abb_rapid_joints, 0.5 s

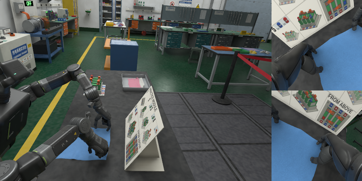R joints 118 39 -92 101 80 -74 68, 583 -112 822, -20 18 -96, 98 0 -20, 36, tips 15 12 124, 15 83 125, 6 44 74, -10 40 66, -21 39 59. L joints 130 35 -107 100 87 -64 70, 579 87 822, -20 -17 -96, -98 4 20, 36, tips 15 -13 124, 15 -84 125, 6 -43 74, -10 -40 66, -22 -39 60. Torso joints 102. Base. Camera 699 -784 1513, 7 90 -44, 100 -4 8
T_ROB_R: MoveAbsJ [118.1,39.5,-91.6,100.7,80.1,-74.1,67.6], vmax, fine, tool0;
T_ROB_R: g_MoveTo 35.8;
T_ROB_R: Set_thumb [14.9,12.4,124.5];
T_ROB_R: Set_index [14.9,82.6,125.1];
T_ROB_R: Set_middle [6.4,43.8,74.3];
T_ROB_R: Set_ring [-10.0,40.2,65.7];
T_ROB_R: Set_little [-21.1,39.3,59.2];
T_ROB_L: MoveAbsJ [129.7,34.8,-107.0,100.4,87.4,-63.6,69.6], vmax, fine, tool0;
T_ROB_L: g_MoveTo 36.1;
T_ROB_L: Set_thumb [14.7,-12.6,124.3];
T_ROB_L: Set_index [15.3,-84.0,125.2];
T_ROB_L: Set_middle [6.4,-43.4,73.8];
T_ROB_L: Set_ring [-10.2,-40.2,65.9];
T_ROB_L: Set_little [-21.7,-38.7,59.6];
Set_torso [102.5];
Set_base [0.0,0.0,0.0];

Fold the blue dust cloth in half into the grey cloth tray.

T_ROB_R: MoveAbsJ [120.2,40.8,-90.0,103.7,81.1,-76.4,69.1], vmax, fine, tool0;
T_ROB_R: g_MoveTo 36.5;
T_ROB_R: Set_thumb [15.0,12.5,124.5];
T_ROB_R: Set_index [15.2,82.7,125.6];
T_ROB_R: Set_middle [6.4,43.9,74.2];
T_ROB_R: Set_ring [-10.1,40.1,65.7];
T_ROB_R: Set_little [-21.4,39.5,58.7];
T_ROB_L: MoveAbsJ [132.2,35.8,-105.7,103.0,88.1,-66.1,71.4], vmax, fine, tool0;
T_ROB_L: g_MoveTo 36.9;
T_ROB_L: Set_thumb [14.8,-12.6,124.3];
T_ROB_L: Set_index [14.3,-84.0,125.7];
T_ROB_L: Set_middle [6.4,-43.4,73.9];
T_ROB_L: Set_little [-21.4,-38.8,59.7];
Set_base [0.1,0.1,0.0];
